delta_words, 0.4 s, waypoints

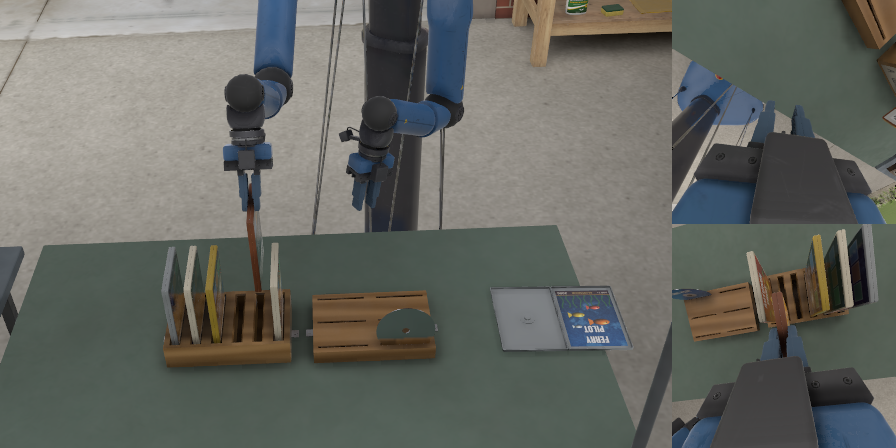R -195 1028 1348, 2 88 -47, -100 0 -4, 13. L 39 1167 1532, -15 98 -12, -84 -19 -51, 27. Base. Camera 1303, -1 63 78, 100 2 0

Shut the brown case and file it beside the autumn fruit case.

R right 5 near 108 tipaway 0 close 13 L right 0 B500500500
